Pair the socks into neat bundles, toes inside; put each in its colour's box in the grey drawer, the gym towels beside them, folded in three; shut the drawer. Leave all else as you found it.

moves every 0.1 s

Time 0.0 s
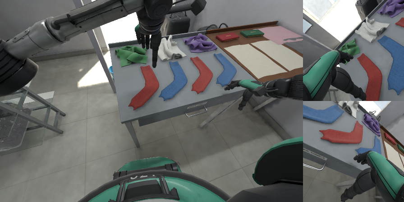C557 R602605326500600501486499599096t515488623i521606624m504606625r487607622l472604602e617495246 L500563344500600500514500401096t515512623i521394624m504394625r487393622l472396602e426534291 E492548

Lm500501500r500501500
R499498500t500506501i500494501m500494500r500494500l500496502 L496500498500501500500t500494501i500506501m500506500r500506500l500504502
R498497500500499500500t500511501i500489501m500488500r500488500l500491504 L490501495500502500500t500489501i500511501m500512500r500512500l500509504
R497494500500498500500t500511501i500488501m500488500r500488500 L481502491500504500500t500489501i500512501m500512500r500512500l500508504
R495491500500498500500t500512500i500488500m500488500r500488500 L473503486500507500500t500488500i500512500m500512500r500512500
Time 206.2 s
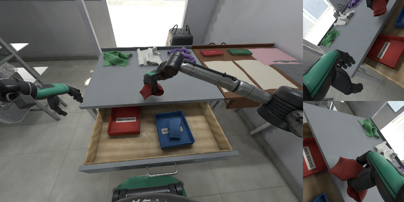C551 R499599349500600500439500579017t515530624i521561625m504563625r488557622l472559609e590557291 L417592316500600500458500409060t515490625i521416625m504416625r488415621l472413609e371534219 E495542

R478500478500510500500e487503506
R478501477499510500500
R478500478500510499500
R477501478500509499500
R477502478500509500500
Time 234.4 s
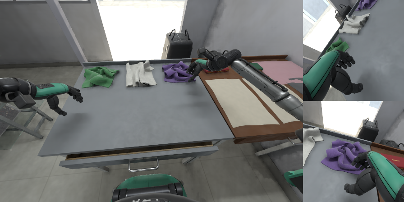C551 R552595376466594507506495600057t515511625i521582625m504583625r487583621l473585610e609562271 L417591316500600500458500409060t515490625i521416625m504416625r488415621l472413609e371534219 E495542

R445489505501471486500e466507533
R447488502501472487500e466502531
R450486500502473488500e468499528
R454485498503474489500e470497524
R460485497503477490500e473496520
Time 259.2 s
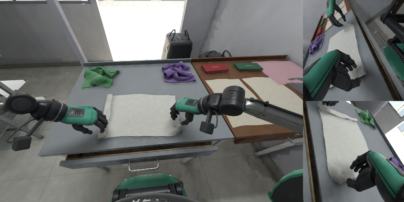C551 R530603310500600499422501563024t515527625i521567626m504566626r487567622l472570609e622554250 L444604295500600500403500475026t515474624i521433626m504433625r487433622l472431609e371534228 E495542

R476496525500489500500t499500500i500498500m500498500r500499500l500499500 L504499506500503501500t501492498i500505499m500501499r500504500l500503500
R472495527500488500500t500501500i500498500m500498500r500499500l500498500 L505500506500503500500t500498500i500503500m500503500
R469495527501487501500t501509498i500493499m500495499 L505500505500503499500m500504500
R467496525501486501500t500501500i500498500m500498500r500498500 L504500505500503500500t499502501i500499500m500501501
R465497522501487500500t500504499i500498499m500498499 L504500504500503500500t500493499i500504499m500501500
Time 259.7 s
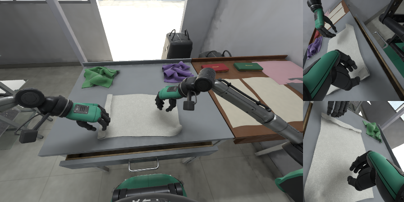C551 R514601324500600499409500542017t515532624i521563625m504564625r487565622l472568609e606572267 L447604298499600500402499481022t515472624i521435625m504434625r487435622l472433609e372534233 E495542

R463498519501488500500t499497501i500502500m500501500 L505500503500503500500t500499500i500501500
R463499517500490501500i500501500 L504499503500502501500t500495499i500504500
R463500517500491502500i500501501 L504499503500502501500t500503501i500498501
R462500516501491501500 L504500503500502501500e502494510
R462499515501491501500t500499500 L503500503500502501500i500498500e501495507
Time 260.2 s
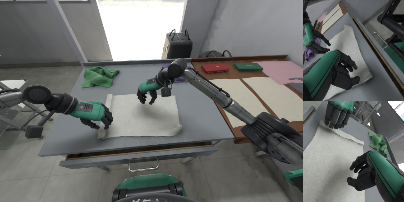C551 R494601333500600499403500524020t515530624i521564626m504565625r487565622l472567609e586576282 L449604299498600500401498485020t515470624i521436626m504435625r487435622l472433609e373532238 E495542

R462499514501491501500 L503500503t500501500
R461500513501491502500 L503501501500501501500
R461500512501492502500 L503501502500502501500
R461500512501492501500 L503500502500502501500
R460500511501491501500 L503500502500502501500
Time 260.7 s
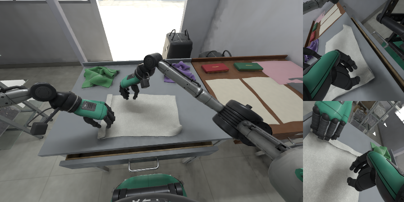C551 R473601340498600499400498508020t515529624i521564626m504565625r487565622l472567609e565573291 L450604300496600499401496488020t515471624i521436625m504435625r487435622l472433609e374532242 E495542

R460500509501491502500 L503501501500502501500
R460500507501491502500 L504502501
R461502505501491501500 L504502500500501500500
R467508502501493501500 L503504500500501500500
R474513500e478492501 L502506500
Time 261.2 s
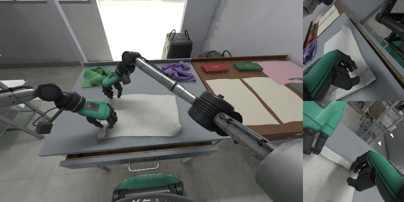C551 R453604342497600499400497492020t515529624i521564626m504565625r487565622l472567609e543567295 L452606301496600499401496490020t515471624i521436625m504435625r487435622l472433609e375532245 E495542

R483513499500499501500e488493501 L502506500
R490509500500499501500e492495501 L502504500
R495504500
hold
hold
hold
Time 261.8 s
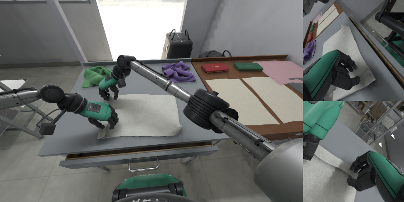C551 R449607342496600499400496491020t515529624i521564626m504565625r487565622l472567609e539565295 L453608301496600499401496490020t515471624i521436625m504435625r487435622l472433609e375532246 E495542

hold
hold
R501503500 L500503500
R501507500e503499501 L500507500
R502509500e504499501 L500509500
R502508500e504499501 L500509500
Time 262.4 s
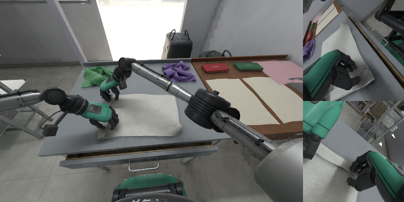C551 R449610342496600499400496491020t515529624i521564626m504565625r487565622l472567609e540564295 L452610301496600499401496490020t515471624i521436625m504435625r487435622l472433609e376533246 E495542

hold
R500501500 L500502499
hold
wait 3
R500501499 L500501500
R500502499
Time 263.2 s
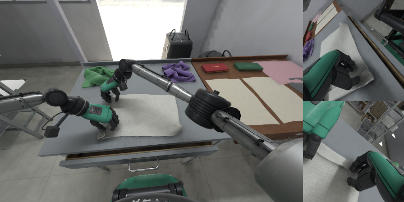C551 R449611342496600499400496491020t515529624i521564626m504564625r487565622l472567609e540564296 L452612301496600499401496490020t515471624i521436625m504435625r487435622l472433609e376533247 E495542

R500502500 L500502499
R500502500
L500502500
Rm500500501
hold
Ri500501500
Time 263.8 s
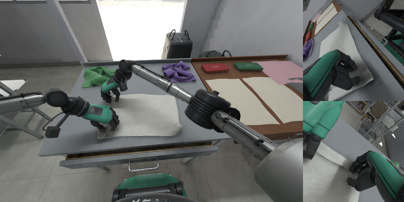C551 R449611342496600499400496491020t515529624i521564625m504564625r487565622l472567609e540565296 L452612301496600499401496490020t515471624i521436625m504435625r487435622l472433609e376533247 E495542

Li500499500
R500501500
hold
Rt500497500i500504500m499504500r500503500l500502500 Lt500503500i500496500m500497500r500497500l500496500
R499501500t500492500i500511500m499510500r500509500l500508500 L498501500t501510500i500489500m500490500r500491500l500491500
R497501500t500486500i500518499m499518500r500512500l500513500 L497501500t501518500i500481500m500482500r500488500l500486500
R496501500t500481500i500524499m500524499r500516500l500515500 L496501500t501526499i500475499m500476499r500487500l500483500
R496501499t501476499i500527497m501528498r500518500l501514500 L495501499t501530498i500472498m501472498r500485500l501486500
R496501500t501471498i500528496m501530496r500518500l501513498 L496501499t500532496i500470496m501471497r500482500l501487498
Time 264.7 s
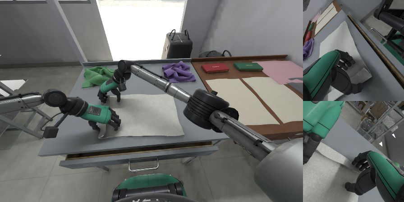C551 R448612342496600499400496491063t515511624i521590624m504589624r487583622l472585610e539564295 L451612301496600500401496490069t516495624i521411624m504411624r487419622l472413609e375533246 E495542

R496500500t501474497i500513500m501517499r500515500l501509497 L497501500t499512500i500476496m501477497r500484500l501491498
R497500500t500481496i500499502m500501501r500508500l499508497 L496501500t499499501m500485498l500494498
R497501499t500490498i500492503m500492503 L496500500t499492503i500504502m500495500l499496498
R496500499t500497500i500493502m500492502l499502500 L496500500t500494501i500514504m500501501
R496500499t500509503l500501500 L496501499i500514504m499506502
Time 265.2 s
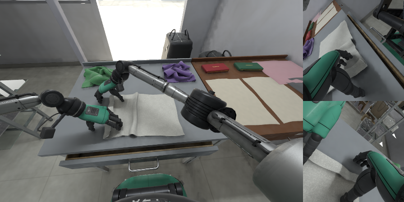C551 R446612342496600499400496491096t515483621i521597625m504598625r487597622l472597606e536564295 L449613301496600500401496490096t515504624i521395623m505389622r487403622l473405607e375534244 E495542

R496501500t500513503m500498500 L496501499i500510503m499508503
R496502500t499514502 L496502499i500508502m499510503
R496502500t499512501 L495502500i500508501m500510502
R496502500t500510501 L495502500m500510502
R496502500t500508501 L495502500m500509501
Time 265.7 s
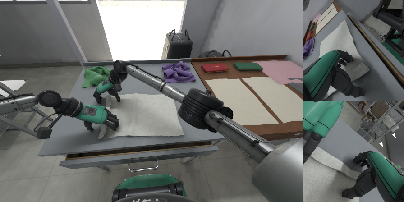C551 R444612342497600499400496491084t515497624i521596626m504597625r487597622l472597606e534563295 L447612301497600500401497490086t515503624i521405625m504399625r487403622l473406607e374534243 E495542

R496502500500500501500 L495502500m500507501
R495501500 L495502500m500507501
R495501499t500505501 L495502500i501501501
R495502499 L495502500
R496502500 L495502499i501500500
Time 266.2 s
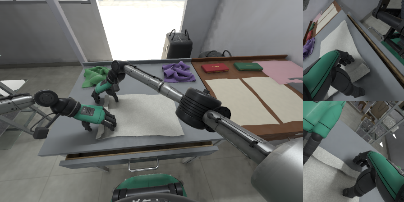C551 R442612341496600499400496491083t514498624i521596626m504597625r487597622l472597606e532562294 L445612301497600500401497490083t515503624i521406626m504405626r487403622l473406607e374534241 E495542

Rt501504501
R499501500 Lm500502500
R499501500t501503501 L499502500i499499500
Lm500501500
hold
Rt501502501 Li500499500
Li500499500
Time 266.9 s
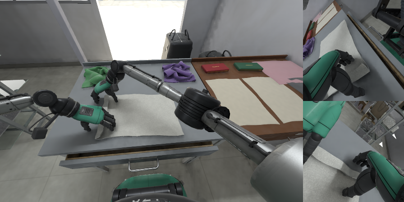C551 R441612341496600499400496491083t515498625i521596626m504597625r487597622l472597606e531562294 L444612300496600500401496490083t515503624i521404626m504405625r487403622l473406607e374534241 E495542

R499500500 L499500500m501501500
R498499500 L498499500
R496498499500499502500t501501500e501496502 L496499500
R494497499500499503500e501495502 L494498499
R493498499500500503500t500500499e498496501 L492498499m499500500
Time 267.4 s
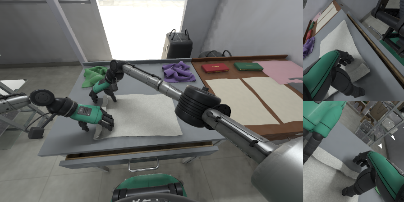C551 R439611341494600499401494490082t516499625i521596626m504597625r487597622l472597606e531561295 L443612300496600499401496490084t515503624i521404626m505405625r487403622l473406607e373534239 E495542

R491498499500500503500e496497499 L491499499
R491499499500500503500t499498499e494496499 L490500499m500499500
R491499499e494496499 L490500499m500499500
R491499499500500502500e493496499 L490499499m500499500
R490499499500500503500e494497499 L490500499
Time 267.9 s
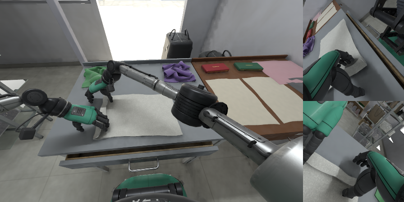C551 R434610340489599499401489490084t515497624i521596626m504597625r487597622l472597606e528559294 L437611299496600500401496490084t515503624i521404626m504404625r487403622l473406607e373534236 E495542

R490497499499500504500e494497498 L490499499
R491498499499500504500e494497498 L490500499
R491498499500500503500e495497498 L489499500
R491498499500500503500e494497498 L490499499
R491499499500500504500e494498498 L490499499
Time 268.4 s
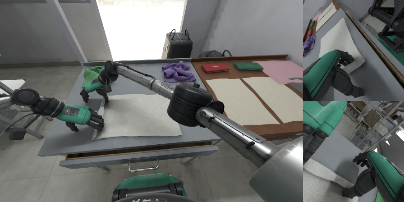C551 R429609340483599498402483490084t515497624i521596626m504597625r487597622l472597606e525557293 L432611299496600499401496490084t515503624i521403625m504404625r487403622l473406607e372534232 E495542

R491498499500500504500e494497497 L490499499
R491498498500500504500e493498497 L490500499
R491498499499500504500e493498497 L490500499
R491498499499501504500e493498497 L490500499
R491498499500501503500e493498497 L490500499
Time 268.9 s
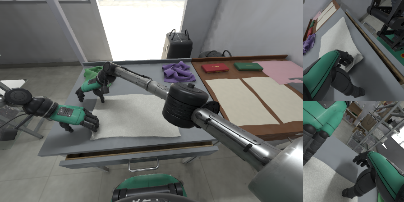C551 R424608340476597497403476491084t515497624i521596626m504597625r487597622l472597606e521556292 L426611299496600500401496490084t515503624i521403625m504404625r487403622l473406607e372535229 E495542

R492499499500500503500e493497497 L491499499
R493499499500500503500e493498497 L493500499
R495499500500500502500e495498498 L494500500
R497499500500500502500e496498498 L496500500i500501500
Re498499499
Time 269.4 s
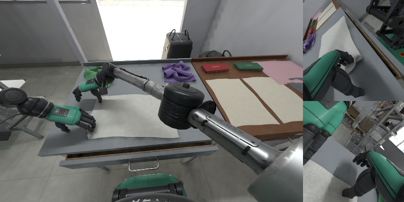C551 R421608339472596497405472491084t515497624i521596626m504597625r487597622l472597606e518554291 L423611298496600499401496490084t515503624i521403625m504404625r487403622l473406607e371535228 E495542

hold
hold
Li500501500
R500499500t500504500i500498500m500497500r500498500l500499500 Lt500495500i500503500m500503500r500502500l500504502
R501498501500502499500t500510500i500492500m500491500r500492500l500495502 L501499499t500490500i500509500m500508500r500508500l500510502
R502497501500505498500t500513500i500489500m500487500r500489500l500493503 L503499499500501500500t500486500i500513500m500512500r500511500l500512502
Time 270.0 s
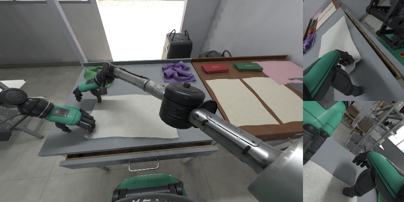C551 R421608340473596498404473493073t515504624i521591626m504591625r487592622l472594607e518554291 L423611298496600499401496490072t515496624i521409625m504409625r487408622l473413609e372535228 E495542

R504497501500508497500t500513500i500489500m500488500r500489500l500490503 L505499499t500487500i500512500m500512500r500511500l500511500
R505497502499511497500t500512500i500489500m500488500r500489500l500487502 L507499498500501500500t500488500i500512500m500512500r500511500l500504500
R506496502499513496500t500509500i500489500m500490500r500489500l500487500 L508498497500501500500t500499500i500501500m500501500
R506496501499515495500t500504500i500498500m500499500r500494500l500494499e518485513 L507498497500502500500t500494500i500503500m500501500r500507500l500501500
R506497502500516495500t500499500i500499500m500499500r500499500l500501500 L507499497t499500500i500502500m500502500r500502500
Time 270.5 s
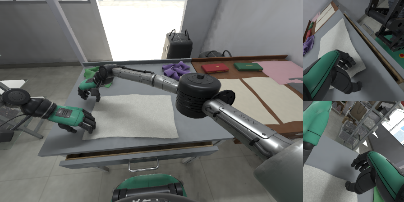C551 R424606341480598503403480516045t515518624i521578626m504578625r487577622l473578609e529552297 L427611297496600499400495493050t515484624i521420625m504419625r487422622l473420609e371535228 E495542

R506499503499516495500t500498500i500499500r500498500l500499500 L506499498500502499500t500496500i500505500m500505500r500504500l500503500
R506500503498516495500t500507499i500493499m500496500e505491504 L504499498t500497500i500505500m500505500
R506500503498516495500t500501500i500498500m500499500l500499500e503496502 L503500497i500502500m500501500
R506501503498516496500t500504500i500498500m500499500l500499500e502498501 L503500496500501500500t501488498i500506499m500503499
R505502504498516496500t501511498i500494499m500497499e499500499 L503499496t500499500i500501500m500501500
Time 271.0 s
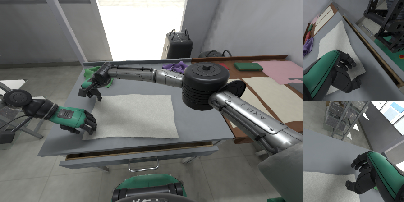C551 R428606343489599504411488544040t515520624i521574625m504576625r487575622l473578609e532547299 L429610296496600500400496496036t515476624i521427625m504424625r488425622l473423609e372535228 E495542

R505504503498516496500t500502500i500498500m500499500e497504498 L502500497500501500500t500492499i500505500m500504500
R505505503498516496500t500497500i500501500e496506497 L501500497t499505501i500498500m500501500
R505505503498514496500e495508497 L501500497500501499500i500498500
R504505502498512497500e495509496 L501500497m500499500
R503504501498509498500e495506497 L500501498
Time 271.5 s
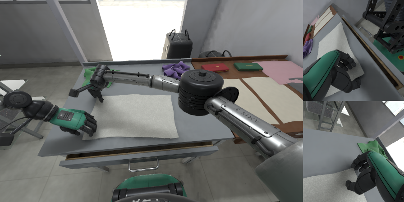C551 R430609344496600502425496566040t515519624i521574625m504575625r487575622l473577609e530550298 L430611294497600500400497497039t515480624i521426625m504426625r488425622l473423609e371535227 E495542

R502502501499506498500e496501498 L500500499
R501502501 L500500499
hold
hold
hold
L501499500500498500500
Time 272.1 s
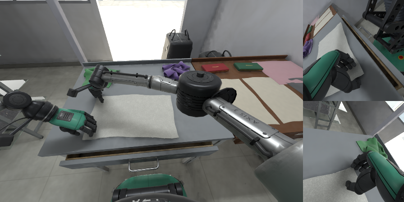C551 R431610345497600501427497568040t515519624i521574625m504575625r487575622l473577609e529551297 L430611294497600500400497496040t514480624i521426625m504426625r488425622l473423609e371535227 E495542

L501499500500496500500
R501500499 L501499500501493499500
L501499500501490499500
L501498500500487499500
R501500499 L502498501500486499500
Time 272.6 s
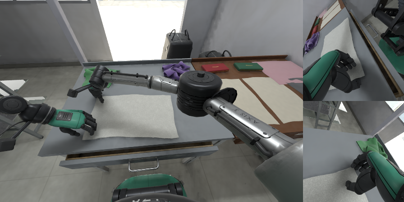C551 R431610344497600502427497568040t515519624i521574625m504575625r487575622l473577609e529551297 L430610294499600500402499479040t514480624i521426625m504426625r487425622l473423609e371535223 E495542

L502499501501485499500
R502501500 L502500501501485499500
L502499501500486499500
L502499501500486499500
R501500499 L502500501501485499500
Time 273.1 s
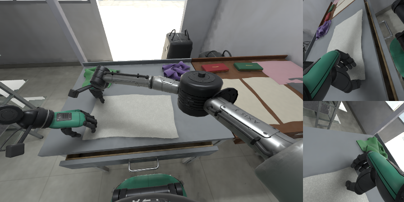C551 R431610344497600501427497568040t515519624i521574625m504575625r487575622l473577609e530551298 L431610295500600500412500453040t514480624i521426625m504426625r487425622l473423609e371536217 E495542

R501501499 L502501500501485499500
L502502500501485499500
R501501500 L503503500501486499500
L503503500501487499500
L502502501501489499500
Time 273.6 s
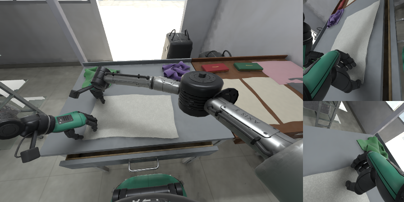C551 R432611344497600501427497568040t515519624i521574625m504575625r487575622l473577609e530551298 L433611295502600502427503432040t514480624i521426625m504426625r487425622l473423609e372536213 E495542

R501500500 L501501500501492500500
L501501500500495500500
hold
hold
hold
R500500500 L500500500
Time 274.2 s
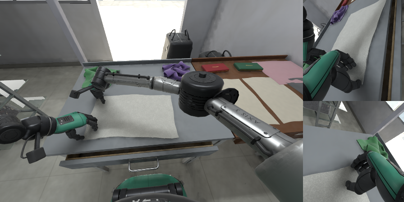C551 R432611344497600501427497568040t515519624i521574625m504575625r487575622l473577609e530551298 L433612295502600502431503428040t514480624i521426625m504426625r487425622l473423609e372536212 E495542

R500501500 L500501500
R500503499 L500502500
R500503499 L500503500
R500503500 L500503500
Rt500500501 L500503500
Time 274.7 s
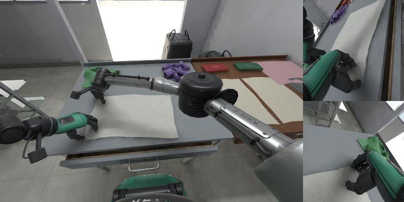C551 R432612344497600502427497568040t515519624i521574625m504574625r487575622l473577609e530552298 L433613296502600502431503428040t514480624i521426625m504426625r487425622l473423609e372536213 E495542

hold
R500503500 Lt501500500
hold
Rm499500501 Lt501501500
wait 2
Rt500505500i500496500m500495500r500494500l500495500 Lt501496500i500504500m500505500r500506500l500504500
R501503499m500494500 L501503501
R502503499i500496500r500494500l500495500 L502502501i500504500r500506500l500504500
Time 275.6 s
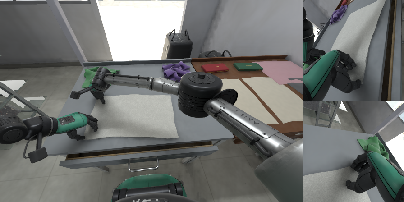C551 R432612344497600501427497568035t514521625i521571625m504571626r487571622l473573609e530552298 L433613296502600502431503428036t515480624i521428625m504429625r487429622l473426609e372536213 E495542

R502503499t501506500i500496500m500494500r500494500l500495500 L502502502t500496500i500504500m500505500r500506500l500504500
R502503499i500496500m500494500r500494500l500495500 Lt500496500i500504500r500506500l500504500
R502503499t501506500i500496500m500494500r500494500l500495500 L501502502i500504500m500504500r500506500l500504500
R502503499t501506500i500495500m500494500r500494500l500495500 L501503502t500496500i500504500m500505500r500506500l500505500
R502503499t500506500i500496500m500494500r500494500l500495500 L501502502t501495500i500504500r500506500l500505500
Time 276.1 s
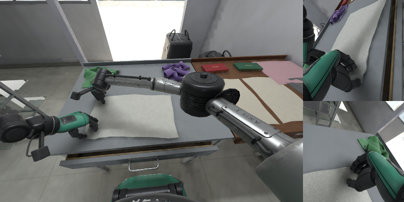C551 R433612343497600502427497568022t515527625i521565625m504563626r487562622l473566609e531552298 L434613297502600502431503428028t514477624i521434625m504435625r487438622l472431609e371536215 E495542

R502503499t500506500i500495500m500494500r500494500l500495500 L501502502i500504500m500505500r500506500l500505500
R502503499t500507499i500495500m500494499r500494500l500495500 L501503502t501495500i500505500m500505500r500506500l500506500
R502503499t500507499i500495500m500494499r500494499l500495500 L501502502t500495500i500505500m500505500r500506499l500506500
R502503499t500507499i500495500m500495500r500494499l500495500 L501502502t500495500i500505500m500505500r500506499l500506500
R502503500i500495500m500495500r500494500l500495500 L501503502t500494500i500505500m500505500r500506500l500506500
